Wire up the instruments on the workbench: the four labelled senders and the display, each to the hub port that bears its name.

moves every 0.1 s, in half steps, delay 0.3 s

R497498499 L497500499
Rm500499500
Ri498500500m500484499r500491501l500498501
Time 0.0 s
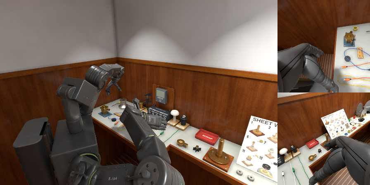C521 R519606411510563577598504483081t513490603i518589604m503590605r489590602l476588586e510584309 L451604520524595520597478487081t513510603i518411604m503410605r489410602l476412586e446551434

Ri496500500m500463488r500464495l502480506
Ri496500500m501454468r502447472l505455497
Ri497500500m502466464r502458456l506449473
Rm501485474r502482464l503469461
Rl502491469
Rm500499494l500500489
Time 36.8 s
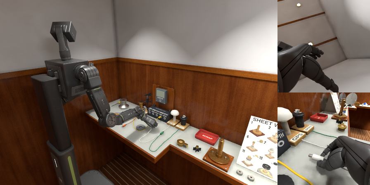C521 R530676514541581542572499431003t513529605i513551605m505537561r492534554l482533549e448629455 L389565585494430572443561555081t513510603i518411604m503410605r489410602l476412586e317628525

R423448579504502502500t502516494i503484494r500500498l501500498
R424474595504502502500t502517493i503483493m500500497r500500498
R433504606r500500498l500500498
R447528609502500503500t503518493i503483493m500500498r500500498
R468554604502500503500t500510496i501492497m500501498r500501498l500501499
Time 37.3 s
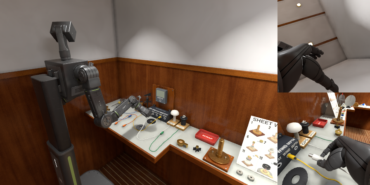C521 R518657523539581543572502430001t513530604i514551605m506537557r492534551l482533546e438632461 L389565585494430572443561555081t513510603i518411604m503410605r489410602l476412586e317628525

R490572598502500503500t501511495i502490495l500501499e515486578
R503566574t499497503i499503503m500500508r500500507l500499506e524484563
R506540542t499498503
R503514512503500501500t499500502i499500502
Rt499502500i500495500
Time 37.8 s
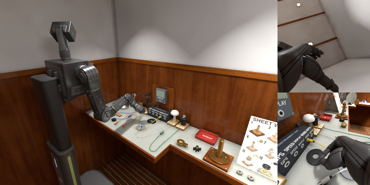C521 R508666548538582544571505430000t514537602i515545603m506537554r492534548l482534544e436630482 L389565585494431572443561555081t513510603i518411604m503410605r489410602l476412586e317628525

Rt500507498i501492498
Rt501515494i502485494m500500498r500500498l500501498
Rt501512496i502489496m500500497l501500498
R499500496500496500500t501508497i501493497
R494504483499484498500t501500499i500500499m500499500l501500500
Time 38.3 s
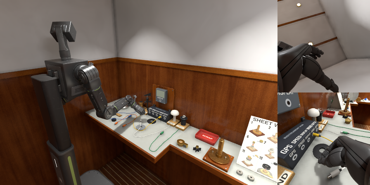C521 R509669551538581545571506430000t512536605i514544606m506537562r492534555l482533550e436630484 L389565585494430572443561555081t513510603i518411604m503410605r489410602l476412586e317628525

R488508470499472498500t500489500i499509500m500500502r500500501l500500501
R483510463498464497500t500484500i499514500m500500503r500500502
R486510464499460496500t500486500l500500501e518506410
R487510465499460496500l500500501e534500406
R488512467499460498500l500500501e532496410
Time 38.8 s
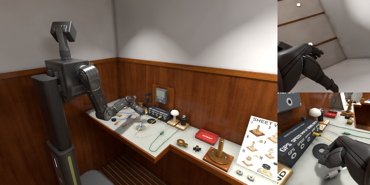C521 R508670550535581547576505435000t512534604i514546605m506536560r492534554l483533548e436631479 L389565585494431572443561555081t513510603i518411604m503410605r489410602l476412586e317628525

R486510468499460498500e518494421
R486508468499460498500
R485508469501460497500
R485510467501460497500
R484512465498460497500t500501500i500499500
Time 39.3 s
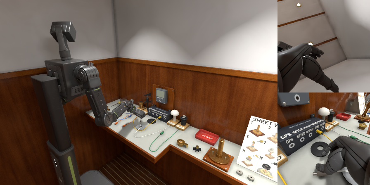C521 R504672543521581554592502460015t512520604i513559605m506537562r492534556l482533550e440631460 L389565585494430572443561555081t513510603i518411604m503410605r489410602l476412586e317628525

R485510467498464497500
R489506476499476498500
hold
hold
hold
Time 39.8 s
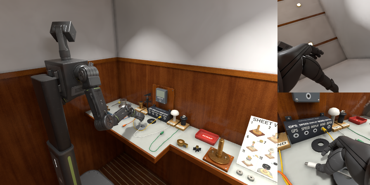C521 R501675536507582557599500489015t512520604i513558605m506537562r492534556l482533550e445627445 L389565585494430572443561555081t513510603i518411604m503410605r489410602l476412586e317628525

hold
hold
R503512515496496501500
R504526531490492499500
R504536536486490500500
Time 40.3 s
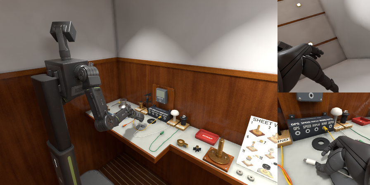C521 R500675535504581558600500494014t512521604i513558605m506537562r492534556l482533550e446626442 L389565585494430572443561555081t513510603i518411604m503410605r489410602l476412586e317628525

R502536529486492500500
R501530516
R499524506496498501500
hold
hold
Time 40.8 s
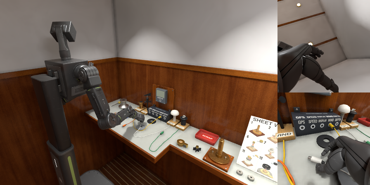C521 R501682540501586551600499499014t512521604i513558605m506537562r492534556l482533550e449627450 L389565585494431572443561555081t513510603i518411604m503410605r489410602l476412586e317628525

R499500498
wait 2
Rt500504500i500495500
R499500498497500499500
Rt500504500i500494500
Rt500503500i500494500
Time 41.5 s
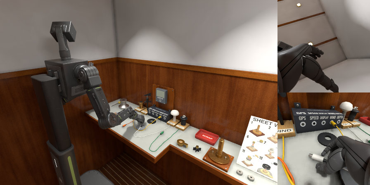C521 R501684540500586551600500500013t512522604i513557606m506537562r492534556l482533550e449627451 L389565585494430572443561555081t513510603i518411604m503410605r489410602l476412586e317628525

Rt500503500i500494500
R498496501t500503500i501494500
R498486501t500504499i501494498
R499472503t501511497i502488495m500500498r500500498l500500498e511494495
R503458505503512501500t502519493i503482491m500500497e503498501
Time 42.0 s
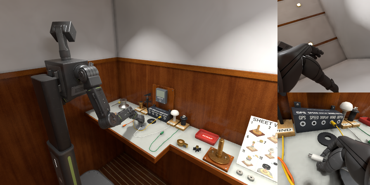C521 R501684540501587549600500500006t513525605i513550606m506537562r492534556l482533550e449627451 L389565585494430572443561555081t513510603i518411604m503410605r489410602l476412586e317628525

R504450509504524502500t502519493r500500497l501500498
R507450514506534501500t503520493i501482492m500500497l501500498
R509456521506540501500t506519493i495483492r500500498
R510468527506542501500t509518494m500500497r500500498l500500498
R514478532506542501500i503482492r500500498l500500498
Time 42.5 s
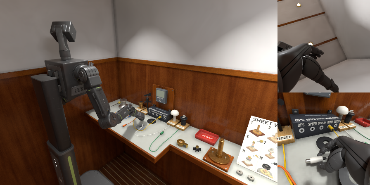C521 R502677542504586551600500491000t509528603i522545605m506537559r492534553l483533548e449627451 L389565585494430572443561555081t513510603i518411604m503410605r489410602l476412586e317628525

R515490533506542501500t506516494i503485494m500500497r499500498e493506574
R518496536506542501500t504518493i502483493r499500498l500501498e509498573
R520502535506544501500t503513496i500488496m500500498r500500498e511494576
R521504536506542501500t503508498i496490496m500501498r500501498
R523510535506542501500t506508498i494489495l500501499
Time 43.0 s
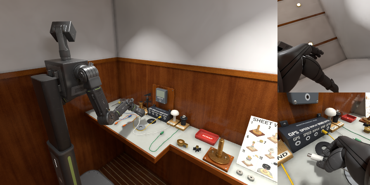C521 R505672548519584551592503461003t514527604i516548606m506537555r492534550l482533545e444630464 L389565585494431572443561555081t513510603i518411604m503410605r489410602l476412586e317628525

R523514535504540502500t505511497i500487495
R526518536504532502500t503514495i501487495r500501499
R527520535504522502500t501517494i501486494
R520514523t501518493i502484493r500501499
R511506510t500519493i503482492r500501499
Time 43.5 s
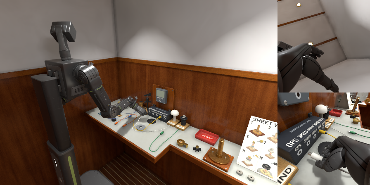C521 R512674557534583545574506433004t516526604i514548605m506538553r492535548l482535543e445627486 L389565585494431572443561555081t513510603i518411604m503410605r489410602l476412586e317628525

Rt500516495i503485494
R498498497500500500500t499509498i501490497
Rt500507498i498491496
R499500498i500491497
hold
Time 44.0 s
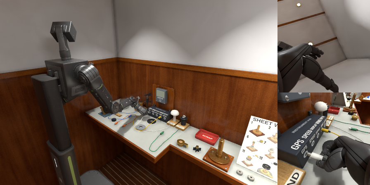C521 R515676560535582544571507430003t515528604i516548606m506538553r492536547l482535543e447624492 L389565585494431572443561555081t513510603i518411604m503410605r489410602l476412586e317628525

hold
R499498498500498500500
R502502499497490502500
R504504499494482506500
R507504503494484506500
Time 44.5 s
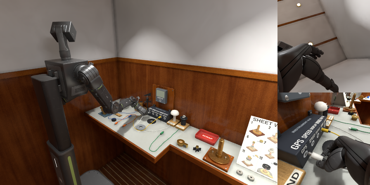C521 R515676560535582544571507430004t515527604i514548606m506538553r492536547l482535543e447624492 L389565585494431572443561555081t513510603i518411604m503410605r489410602l476412586e317628525

R509500506
R509500511
R509498511t499508498
R507498507
hold
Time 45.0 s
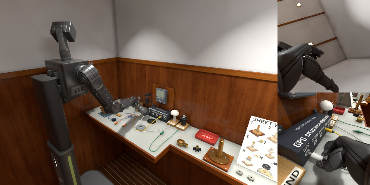C521 R516677561529585544576507436004t515527604i514548606m506538553r492536547l482535543e449624491 L389565585494430572443561555081t513510603i518411604m503410605r489410602l476412586e317628525

Rt501510497i502489496
Rt501512496i502487495
Rt501514495i502485494
Rt502518493i503482492
R501496504t502521492i504478490
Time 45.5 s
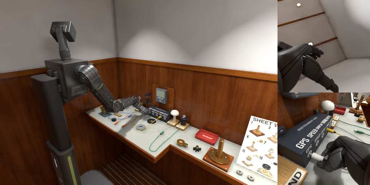C521 R517677562529585544576507436004t513527604i514548606m506538553r492536547l482535543e450623493 L389565585494430572443561555081t513510603i518411604m503410605r489410602l476412586e317628525

R503496508
R503494512i502477489
R505496511
Ri503483491
R504496507t503514494
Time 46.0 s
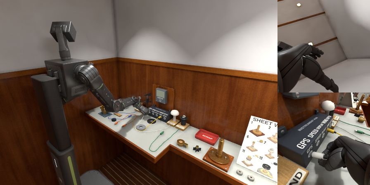C521 R517677563529585544576507436000t512535602i515542604m506538552r492536547l482535543e450622494 L389565585494430572443561555081t513510603i518411604m503410605r489410602l476412586e317628525

hold
Rt503515494
Ri504482491
Rt504518492i504479489
R503502508t505521489i505476486
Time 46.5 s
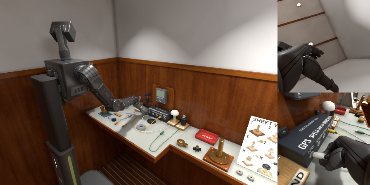C521 R517677563529585544576507436000t511535602i514542604m506538552r492536546l482535543e450622495 L389565585494430572443561555081t513510603i518411604m503410605r489410602l476412586e317628525

R505506511t505522489i505475485
R504506514i505475485
R506504513t506521489
Rt506521489i505474485
hold
Ri505474484
R505500511i506473483
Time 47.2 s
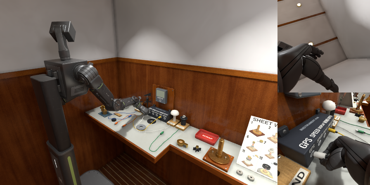C521 R518678564529585544576507436000t510537601i515542604m506538551r492536546l482535543e451621496 L389565584494430572443561555081t513510603i518411604m503410605r489410602l476412586e317628525

Rt507521489
Rt507524487i506471481
R506504513t507526485i507470479
R508508516
R509508518t508526485i507470479
R509506518
R509502518
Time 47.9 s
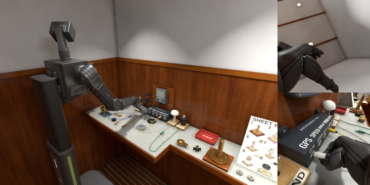C521 R518678564530585544576507435000t508537601i514541604m506538551r492536546l482535543e451621497 L389565584494430571443561555081t513510603i518411604m503410605r489410602l476412586e317628525

hold
hold
hold
hold
hold
hold
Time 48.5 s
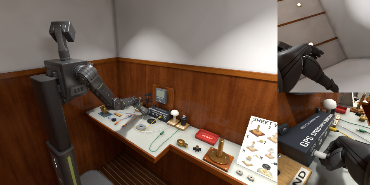C521 R518679564529585545576508435000t508537601i514540604m506539551r492536546l482535543e451620498 L388565584494430571443561555081t513510603i518411604m503410605r489410602l476412586e317628525

hold
R504498507t508523488i506474483r500500501
R499498498500500500500t506508497i502490494m500499504r500498502l501499502
R498500497t505491502i499509500m500497509r500499504l500499504
R498498497t504485503i498516501m500498510r500499505l500499506
R498498497t504484503i498518502m499500510r500499505l500499505
R495496492i498512501r500500502
R487486480504504495500t500496500i499503500r500500502
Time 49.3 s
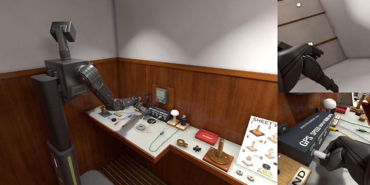C521 R517679564529584545576508435000t511532602i515545604m506536556r492535550l482534546e451621496 L389565585494430572443561555081t513510603i518411604m503410605r489410602l476412586e317628525

R479474471508508490500t499500500r500500502
R481476474i500498500m500500499
R487486484
R497496495502502499500
hold
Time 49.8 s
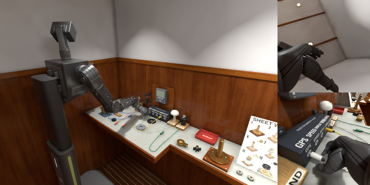C521 R515677561533582546575507434015t513520604i513558605m505537563r492534554l482533550e448624493 L389565585494430572443561555081t513510603i518411604m503410605r489410602l476412586e317628525

hold
R502502499t500503500i500498500
R502506499502500499500t500506500i500496500
Ri500495500
R500504500t500505500i500495500
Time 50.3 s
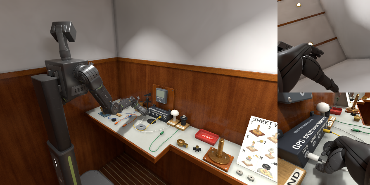C521 R515676560535582546574507433014t512521605i513557605m505537562r492534555l482533550e447625490 L389565585494431572443561555081t513510603i518411604m503410605r489410602l476412586e317628525

Rt500505500i500495500
Rt500505500i500495500
Rt500505500i501495500
Rt500505500i501495500
Rt501503499i501496499
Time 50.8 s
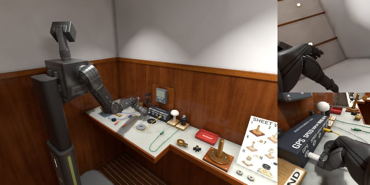C521 R515677561535581547574507433003t513529605i513551605m505537562r492534555l482533550e447625491 L389565585494431572443561555081t513510603i518411604m503410605r489410602l476412586e317628525

R499498498t501505498i501494498m500500498r500500499l500500499
Ri501495498m500500497r500500498l500500498
Rt500507498i501493498
R501496504m500500498r500500498l501500498
R502492511
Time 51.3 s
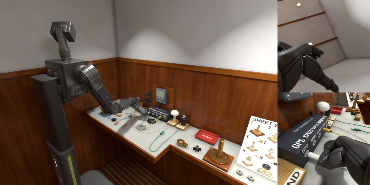C521 R515677560535581547574507433000t513531605i514548606m505537561r492534554l482533549e447625491 L389565585494430572443561555081t513510603i518411604m503410605r489410602l476412586e317628525

R505492516
R506494517t501507498m500500499r499501499l500501499
R510496520t502507498i502491497m500500498r499501498
R511496521t502508498i502490497l500501499
R510498520i502489496m500500498r500501498l500501498
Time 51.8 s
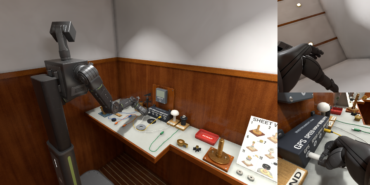C521 R515676561535581546573507432000t512532604i513548606m505537558r492534552l483533547e447624492 L389565585494430572443561555081t513510603i518411604m503410605r489410602l476412586e317628525

Rt502509497i502487496m500500498r500501498
Rt502509497i502487496m500500498r500501498l500500498
R507496514m500500498r500501498l500500498
Rm500500498
hold
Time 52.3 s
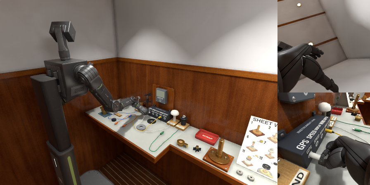C521 R516676563535582546573507432000t511534604i513550607m505537555r491536549l482534544e448623495 L389565584494430571443561555081t513510603i518411604m503410605r489410602l476412586e317628525

R504496509
R500498500
R497498495
R493498493
R493498493t501508497i502489496
Rl500500501
hold
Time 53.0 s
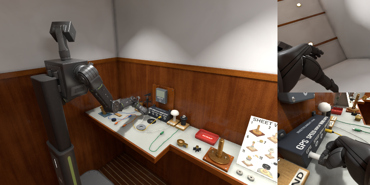C521 R516676562535581546573507432000t512534604i513549606m505537554r492536547l482534543e448624493 L389565585494430572443561555081t513510603i518411604m503410605r489410602l476412586e317628525

hold
hold
R498496497
R497492495t500505498i501493497m500500501r500499501l501500501e507500496
R492480488t500497500i500501499m500500502r500499503l501499503
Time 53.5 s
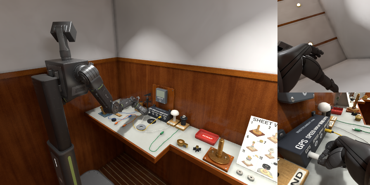C521 R516676562535581547574507433000t513533604i513548606m505537554r492536548l481534544e447624492 L389565585494431572443561555081t513510603i518411604m503410605r489410602l476412586e317628525

R485466477t499490500i499508500m500500505r500499503l501498504
R484450453t499488500i499510500m500499507r500499506l500499505
R489446431499500498500
R503456405t500496500i500504500m500499503r500499504
R518472388498500497500i500501500m500500502
